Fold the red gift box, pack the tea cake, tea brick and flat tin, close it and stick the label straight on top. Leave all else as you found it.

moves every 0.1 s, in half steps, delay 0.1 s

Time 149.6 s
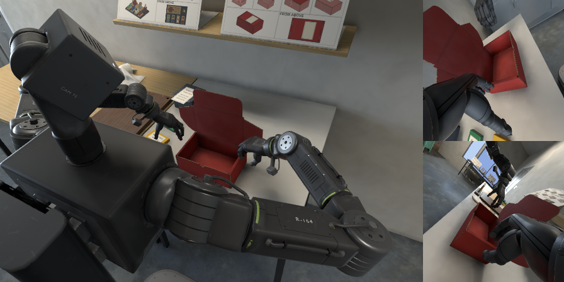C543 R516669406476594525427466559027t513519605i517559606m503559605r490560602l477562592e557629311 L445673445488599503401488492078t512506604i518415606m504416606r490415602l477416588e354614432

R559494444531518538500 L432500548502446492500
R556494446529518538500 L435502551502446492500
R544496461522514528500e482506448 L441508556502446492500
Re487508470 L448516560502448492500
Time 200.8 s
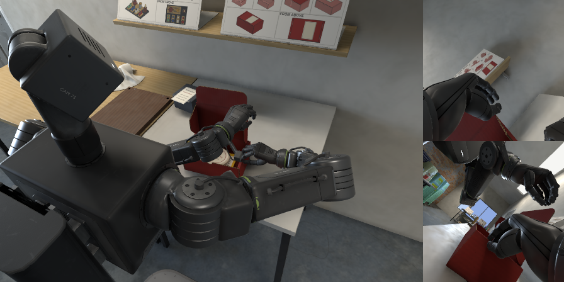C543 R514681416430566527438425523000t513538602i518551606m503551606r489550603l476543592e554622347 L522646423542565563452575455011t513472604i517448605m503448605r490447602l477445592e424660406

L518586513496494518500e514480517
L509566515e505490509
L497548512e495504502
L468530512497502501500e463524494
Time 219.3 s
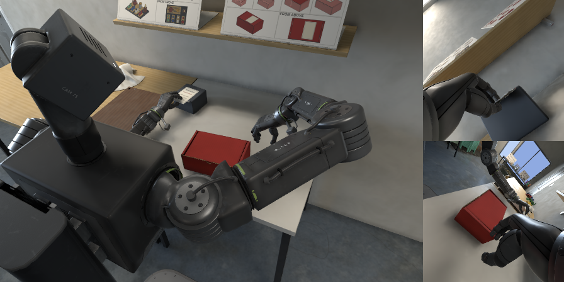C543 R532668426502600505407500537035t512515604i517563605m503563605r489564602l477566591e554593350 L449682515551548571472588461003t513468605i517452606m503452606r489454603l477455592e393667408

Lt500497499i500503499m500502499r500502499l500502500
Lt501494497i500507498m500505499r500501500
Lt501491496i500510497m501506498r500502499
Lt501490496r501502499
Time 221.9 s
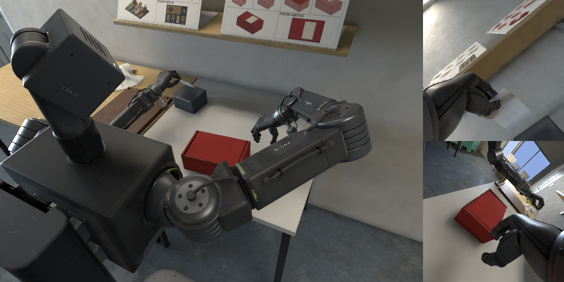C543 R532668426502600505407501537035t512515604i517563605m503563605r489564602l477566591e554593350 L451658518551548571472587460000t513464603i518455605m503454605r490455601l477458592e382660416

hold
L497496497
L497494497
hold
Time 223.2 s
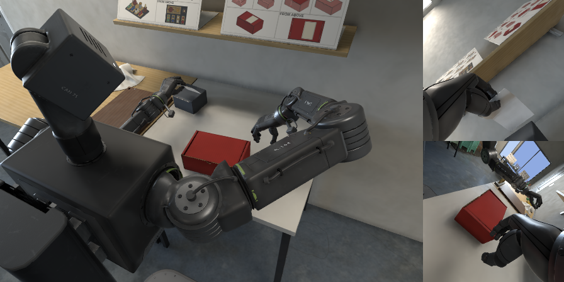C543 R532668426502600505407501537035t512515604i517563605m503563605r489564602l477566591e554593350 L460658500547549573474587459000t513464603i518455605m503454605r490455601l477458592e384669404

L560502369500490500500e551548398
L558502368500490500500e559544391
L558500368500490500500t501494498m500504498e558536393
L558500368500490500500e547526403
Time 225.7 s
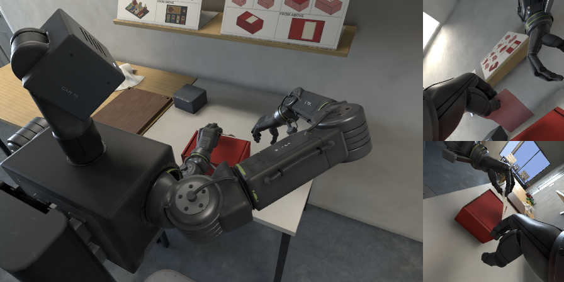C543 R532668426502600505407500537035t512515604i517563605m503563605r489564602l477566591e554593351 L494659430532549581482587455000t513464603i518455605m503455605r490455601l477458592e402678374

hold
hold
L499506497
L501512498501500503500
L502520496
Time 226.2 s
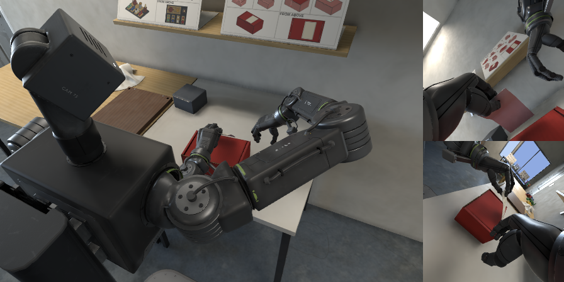C543 R532668426502600505407500537035t512515604i517563605m503563605r489564602l477566591e554593351 L494660430532549581482587455000t513464603i518455605m503455605r490455601l477458592e402678374

R493498501 L499524497
R472498513 L495528491
R447496529 L491530485
R426494541 L488532479
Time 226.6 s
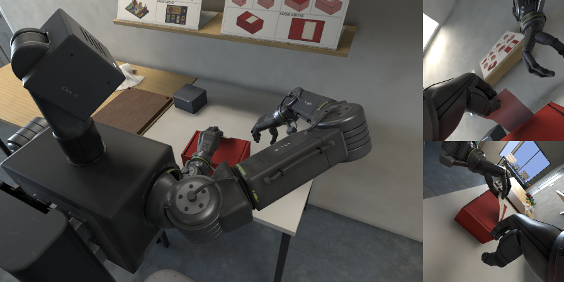C543 R532668426502600505407500537035t512515604i517563605m503563605r489564602l477566591e554593351 L494663429531549582481587455000t513464603i518455605m503455605r490455601l477458592e402678374

R415494547 L487534476
R410496547 L489534477
R409500544 L491534481
R408506541 L492534483
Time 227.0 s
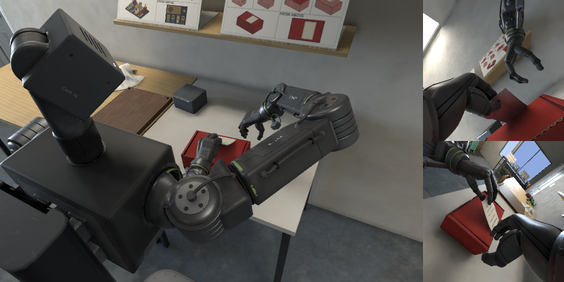C543 R519667434503600504407501537035t512515604i517563605m503563605r489564602l477566591e548592360 L492669426531549582481587455000t513464603i518455605m503455605r490455601l477458592e399679372

R407512539 L492534483
R405516538 L491536485
R410516533 L492536488
R432510524 L495528491
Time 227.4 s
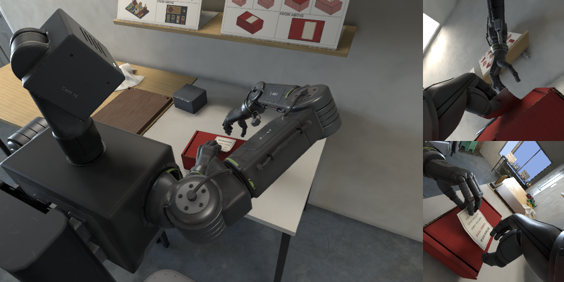C543 R505669440503600504407501537035t512515604i517563605m503563605r489564602l477566591e542592369 L492674423531549582481587455000t513464603i518455605m503455605r490455601l477458592e397679371

L496516494
R482502505
hold
hold
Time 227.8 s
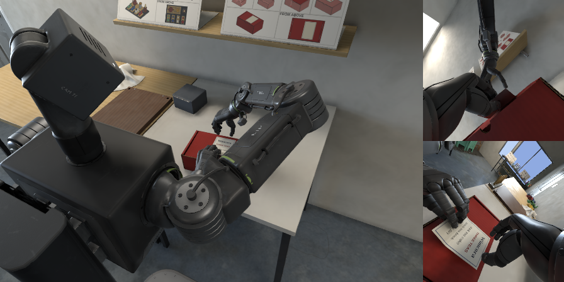C543 R498670442503600505407501537035t512515604i517563605m503563605r489564602l477566591e540592371 L491677423531549582481587455000t513464603i518455605m503455605r490455601l477458592e397679370

hold
R500524500
R501548503
R501558503
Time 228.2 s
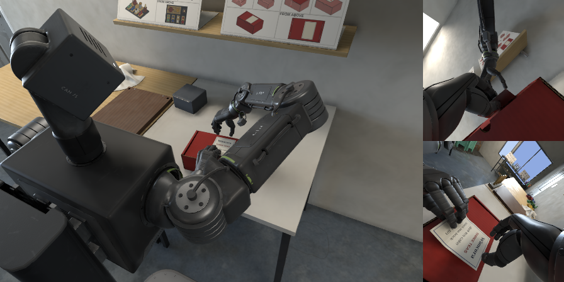C543 R498672442502600505407500537035t512515604i517563605m503563605r489564602l477566591e539594372 L491677422531549582481587455000t513464603i518455605m503455604r490455601l477458592e397679370

R500548500 L498498499t500495498i499505498m500502498
R498530499 L500496500t500498500i500502500m500501500
L499492502t500501500i500499500m500499500r500499500l500499500
R499512497500500500500 L500490504t500501500i500499500m500498500r500498500l500498500
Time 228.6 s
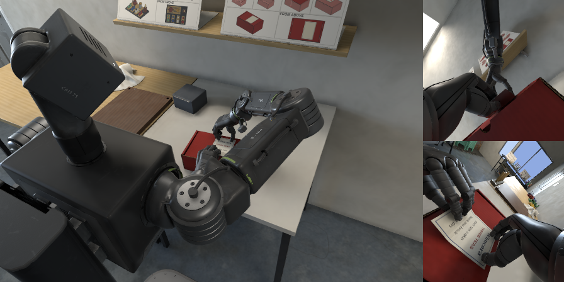C543 R498678443502600505407500537035t512515604i517563605m503563605r489564602l477566591e539598373 L491677422531549582481587455000t513465604i517455605m503455605r490455601l477458592e397679371

Ri501501501 L499490502t500502500i500498500m500498500r500497500l500497500
Rt501501500i501502501 L494494489t500503500i500497500m500497500r500497500l500497500
L486496467t500507500i500494500m500494500r500494500l500493500
Rm500501500 L474498437t500509500i500494500m500494500r500494501l500492500
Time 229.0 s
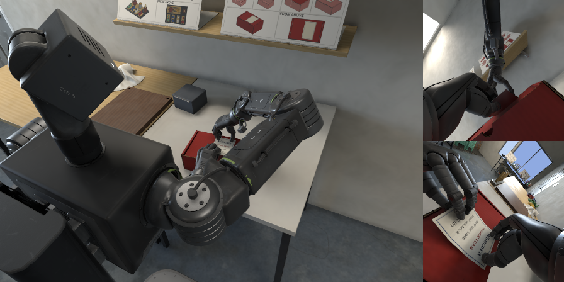C543 R498678443502600505407500537036t513514604i518562605m503563605r489564602l477566591e539598373 L491676422531549582481587455003t513468604i517453605m503452604r490452601l477455592e397679370

L463500413498502499500t500507500l500492500
L462520416488500503500t500506500i500497500m500498501l500494500
Rt499500501i500502501 L466546445477500507500t500501500r499499500
L473568481468498512500t500499500l499498500
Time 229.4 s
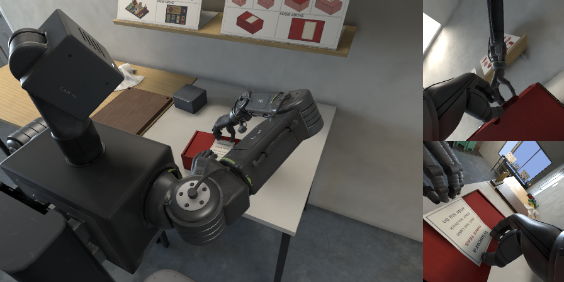C543 R498678443502600505407500537035t513516604i518563605m503564605r489564602l477566591e539599373 L486677411531551580481586453017t513477604i517447605m503447605r490447602l478446592e391679363

Ri500503501 L479572508466500513500
L488556521471500511500
R497512497t499499500 L495536524
R492512483 L501518518
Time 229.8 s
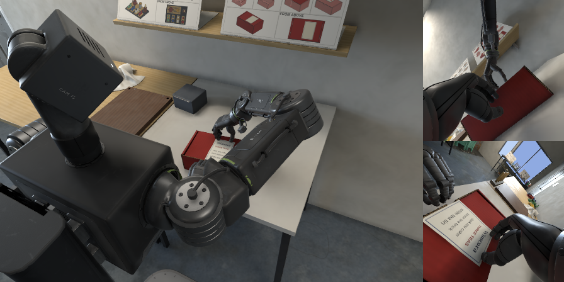C543 R498678443502600505407500537035t513516605i518563606m503564605r489564602l477566591e539599373 L483688411528565571476576440016t513475604i517446605m503447605r489446602l477444592e390679361

R486512467t499499500
R481512451t499499500
R478514443t501499500
R477514441i502503500 Lm500499500
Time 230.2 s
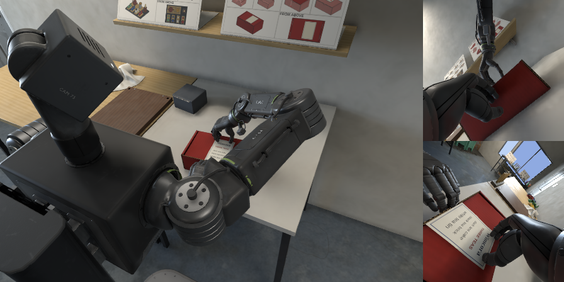C543 R497678439502600506407500537036t510515605i516564606m503564605r489564602l477566591e541596371 L484689412527567569475574438016t513475604i517446605m503447605r489446602l477444592e390679361

R477512441t503499500
R477512441 L500502504m501499501
R475512440t502500500i502501500 Lm501498501
R477512441t500502500 L500502504
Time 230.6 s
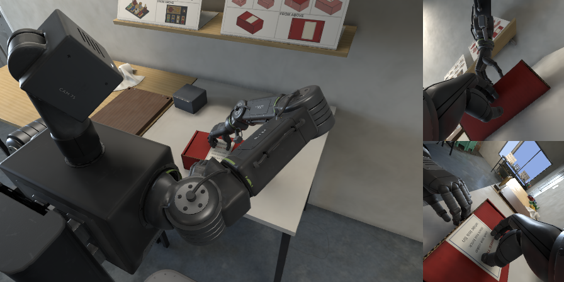C543 R494679431502600506407499537038t512514605i517566605m503564605r489564602l477566591e543593368 L484689412527567569475575438016t513475604i517446605m503447604r489446602l477444592e390679361

R476512443t503508499i500496500m500498500 Lm500498501
R482510457t504515498i500493500m500497500
Rt507518497i499491499m500495499
R496508485t504510498i500493499m500497499
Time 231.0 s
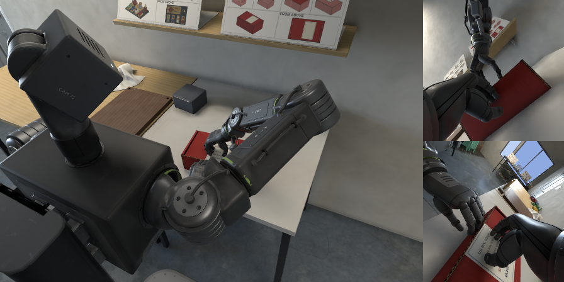C543 R491679424502600506407500537030t509520603i517563605m503562605r489564602l477566591e543589367 L484689412527567569476574438016t513475604i517446605m504447605r489446602l477444592e390679361

Rt501489502i501502501m500503501 Lm500497501
Ri501505501m500504501 Lm500497502
R500508496i502506501
R499504497t500492501 L500502500
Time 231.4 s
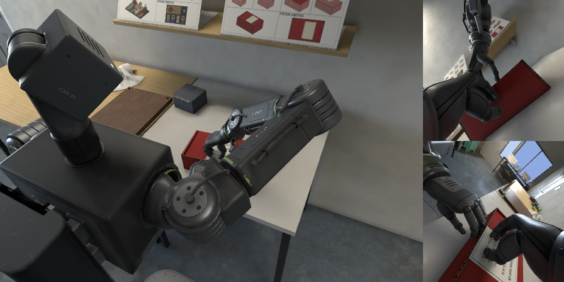C543 R490679422502600505407499537027t513522604i517561605m503562605r489564602l477566591e544589366 L484689412527567569475574438016t513475604i517446605m503447605r489446602l477444592e390679361

R499484497t500491501i502505501m500502500 L492494483
R505462494499500502500t500490501i501506501m500503500r500501500l500501500 L482484467t500503500i500497500m500494500r500496500l500497500
R535450476501506507500t500486500i501512500m500508500r500507500l500507500 L463466470500500500500t500509500i500491500m500489499r500491500l500491500
R568448452505514513500t500487500i499512500m500512500r500512500l500512499 L442452482t500514500i500486500m500487499r501489500l500488500e449494492
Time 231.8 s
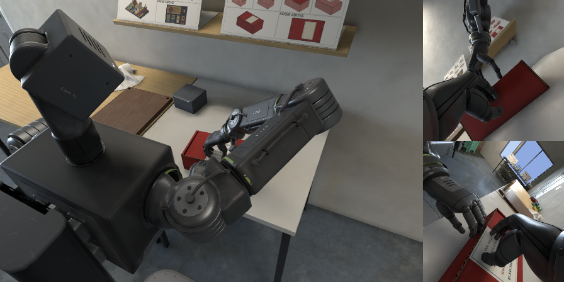C543 R490678422502600505407500537039t513514605i519566606m503564605r489564602l477566591e544587365 L483688411527567569475574438018t513476604i517446605m504444606r489446602l477444592e389679360

R599454433507520519500t500487500i499512500m500514500r500515500l500514498 L431442497t500514500i500486500m500488499r500488500l500488500e439492503
R614460425507522523500t500492500i499507500m500510500e584546336 L426438508r500490500l501493500
R619464423509522524500e574566320 L424436511m500497500l500495500
R622466422509522524500e555568318 L426438512
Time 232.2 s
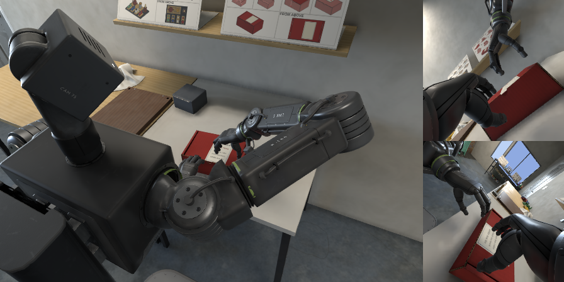C543 R505669413492599509412489546068t513498605i518580606m503579605r489580603l477581589e558590341 L473679409528567569475574438048t513491604i518430605m503429605r489431602l477430592e378678359

R623466420507524523500 L445452510
R617466424507522523500
R585474444505516518500
R549486465502510510500 L493496501
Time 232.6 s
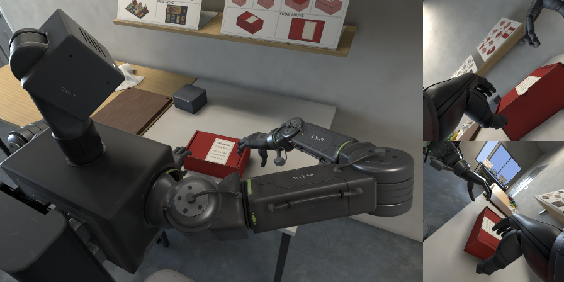C543 R523664402481597515420476555070t513498604i518580606m503580605r489581603l477581589e562598316 L465672411528567569475574438050t513492604i518430605m503429605r489429602l477428592e372676359

R520494485
hold
hold
hold
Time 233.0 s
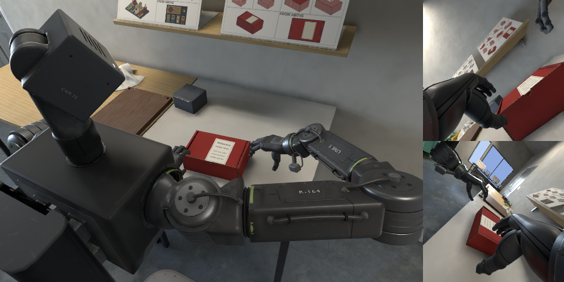C543 R527663399479596516422474557070t513498604i518580606m503580605r489581603l477581589e562599313 L464672411527567569475574438050t513492604i518430605m503429605r489429602l477428592e372676359

R478502529498496495500t500503500i500498500m500497500r500498500 L512506512
R455506559498490490500t500508500i500493500m500491500r500493500l500495502 L524512524
R437508585495486487500t500512500i500489500m500488500r500489500l500492503 L535518538
R429510597496486485500t500512500i500489500m500488500r500489500l500491502 L538522542
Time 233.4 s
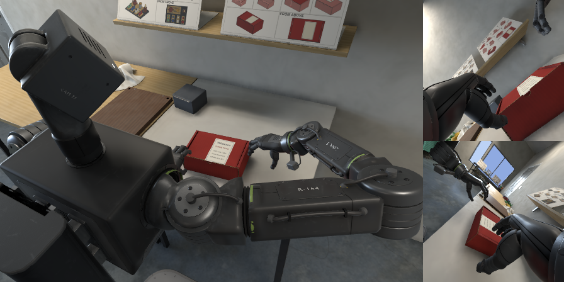C543 R524663404481597514420476555060t513503605i518576606m503575605r489576603l477579590e562597323 L466673413527567569475574438050t513492604i518430605m503429605r489429602l477428592e375677361

R426510598494486484500t500510500i500490500m500495500r500490500l500493501 L538526542
R426510598497486483500t500503500i500496500m500495500r500495500l500495500 L534534536
R425510595497484483500t500503500i500496500r500496500l500496500 L526542530
R423512595497484483500t500503500m500498500l500496500 L518548524
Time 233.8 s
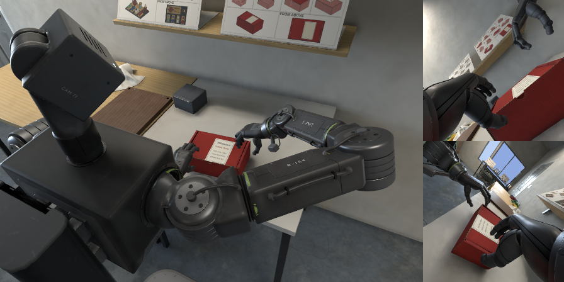C543 R514665419488599510414485549040t513513605i518566606m503566605r489566603l477570592e558594343 L472678419527567569475574438050t513492604i518430605m503429605r489429602l477428592e380678364

R419520590497484483500t501517497i500490498m500496499l500497500 L509546515
R416530582497486483500t500502500i500498500m500499500 L503540508
R425550567497486483500t500498500i500501500 L499534502
R439568547497486483500 L498528499
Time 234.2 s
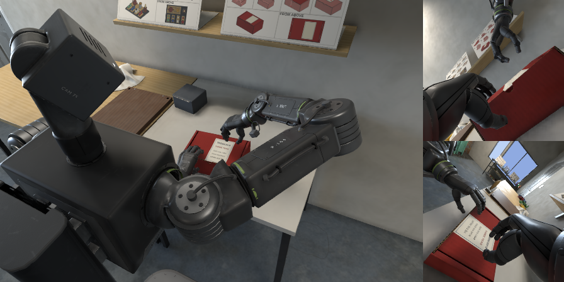C543 R504668431495600507410492543025t513522603i518559605m503563605r489564603l477566592e551593358 L474684422527567569476574438050t513492604i518430605m503429605r489429602l477428592e381679365

R461566528 L498520499
R480554515499494493500i500501500
R495534511 Lm500504500
R501518512 Li500504501m500506500
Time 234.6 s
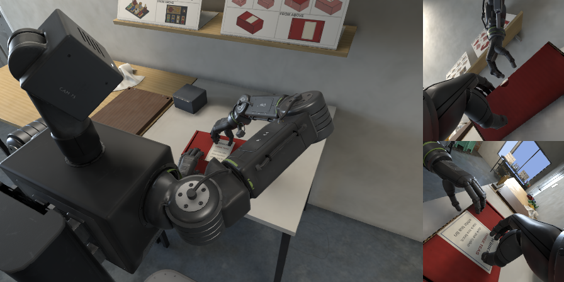C543 R496678437502600505407500537035t513516604i518563605m503563605r489564603l477566592e542598369 L474687421528566570476575439054t513492604i518426605m503425605r489428602l477428592e381678365

R505510513 Li500505501m500507500r500502500
R508510517t499500500m500501500 L501508503i500507501m500508500
Ri499501500 Lm500509500
Rt496501500 Li500508500m500510500r501503500
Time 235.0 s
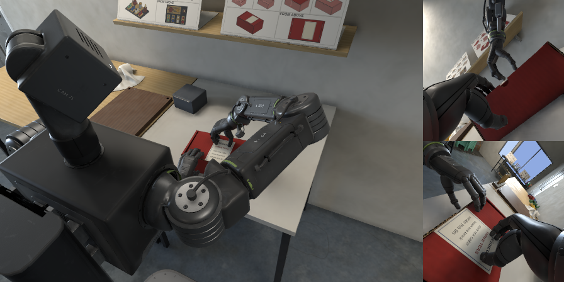C543 R496678438502600505407500537035t515515604i518563605m503563605r489564603l477566592e541599370 L474687421528566570476575439054t513492604i517426605m503425605r489427602l477428592e381679366

Ri499502500 Li500509500m500510499
Rt495500500 Lm500511499
Rt494500501i499502501 Li500509500m500512499r500503500
Li500510500
R502512501t493500500m500500501 Lm501513498
R497512488 Li500510499
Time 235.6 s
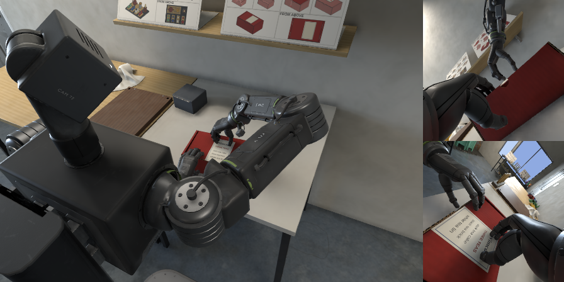C543 R497678439502600505407500537035t515516605i517563605m503564605r489564603l477566592e541599371 L474686421528566570476575439053t513492604i517427605m503426605r490429602l477428592e381679366

R492514474t492500499 Lm501514498
R488514459500498500500 Li500510499
R486514449m500500499 Lm500514498
R485514442t501499500 Li500510500m500514499
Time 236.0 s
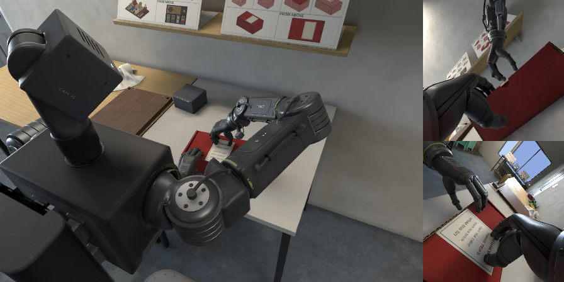C543 R495678435502600506407499537035t507516604i516564605m503563605r489564603l477566592e543597368 L474686422528565570476576439051t513492604i518429605m503427605r490430602l477428592e381679366

R485514442t503499501
R485514442t504499500i503501500 Lm500515499
R484514444t504500500i503500500
R485514442i504499501m500500501
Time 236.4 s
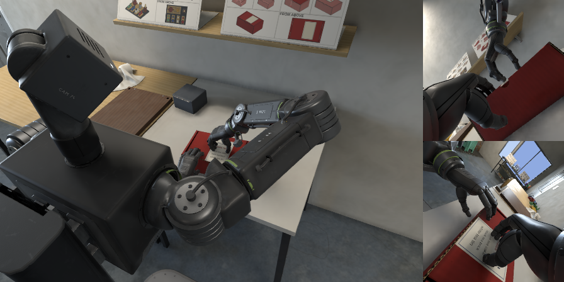C543 R493679427501600506407499537037t508515604i516566605m503563605r489564603l477566592e546594365 L474686422528565570476576439051t513492604i518429605m503428605r490430602l477428592e381679366

R486514445t505500501i503499501 Lm501516498r500500499
R489514457t506500501i502499501 Lr500500499
R493510472i502498500 Lr500499500
R496488485
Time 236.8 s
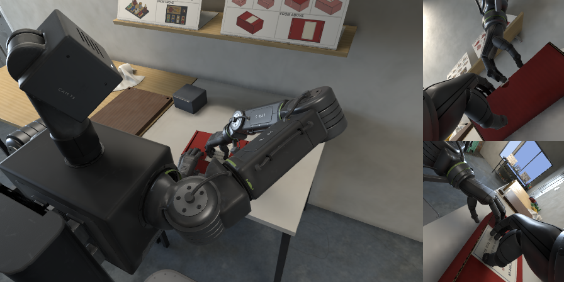C543 R491679421502600506407499537036t510515604i518565606m503564605r489564603l477566592e546591363 L474686422528565570476576439051t513492604i518429605m503428606r490430601l477428592e381679366

R505464489t505497500i502501500m500503500r500503500l500502500 L500508500m500517497
R536450475501506507500t504490500i501508500m500508500r500508500l500508500 L500490500
R570448457504514515500t500486500i499514500m500514500r500514500l500510499 L495468497e495498502
R598454440506520520500t498486500i498515500m500514500r500514499l500510498 L465452481
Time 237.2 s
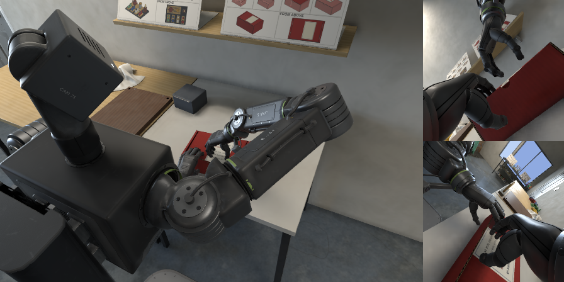C543 R495673418499600506408497539051t515507605i519571606m503571606r489571603l477574592e550588357 L474685422528566570476575438045t513492604i518434605m503434605r490429602l477428592e381679366

R611460430507522523500l500506498 L429442463
R616462426507522523500l500504498e560548332 L398438449i500495500m500495501
R616462426507522523500l500503499e544552329 L390442447i500492500m500487502
R620464425507524523500 L415458461i500492500m500487502
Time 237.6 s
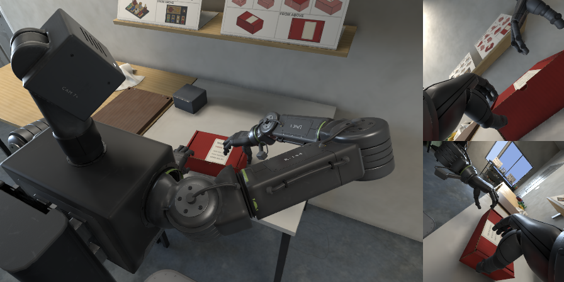C543 R512667407488599510414484549070t513498605i517581606m503580606r489581602l477580589e561594332 L462676416528567569475574438043t513492604i518434605m503438604r490429602l477428592e369676362

R616466430508522521500l500500501 L448476478m500492501
R586476447506518516500l500501500
Lm500498500
R519494487500504504500l500501500 Lm500499500
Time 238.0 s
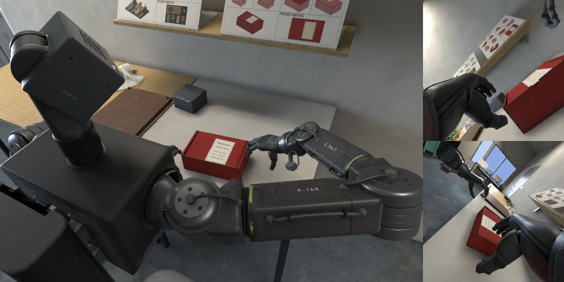C543 R527663399480597516422474557070t513498605i517581606m503580606r489581602l477581589e562599313 L456673413527567569475574438049t513492604i518430605m503430605r490429602l477428592e363674360

hold
hold
hold
hold
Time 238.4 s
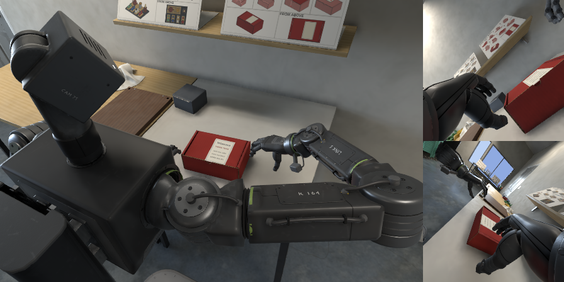C543 R528663399479597515422474557070t513498605i517581606m503580606r489581602l477581589e562599313 L456673413527567569475574438050t513492604i518430605m503429605r490429602l477428592e363674360

hold
hold
hold
hold
